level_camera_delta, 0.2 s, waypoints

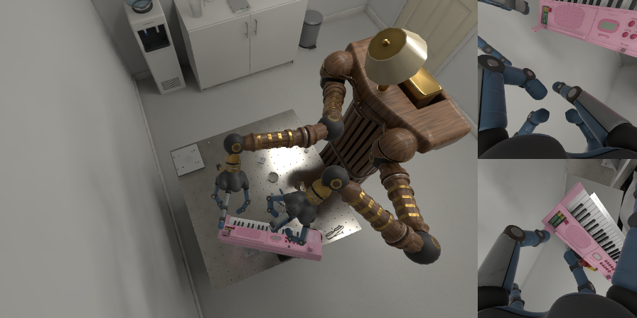R -64 1105 297, -8 74 -67, 98 -8 -20, 45, tips 0 -32 179, 145 0 158, 0 32 179, -146 0 158. L 100 995 193, -64 64 -43, 55 76 34, 14, tips 0 0 179, 35 0 132, 0 -34 133, -34 0 132. Camera 1773, -3 90 43, 100 3 0

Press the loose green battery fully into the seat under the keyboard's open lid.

R501498502500500500501t500500500i499500501m500500500r501500500 L500500501499500499501t500500500i500500500m500500500r500500500
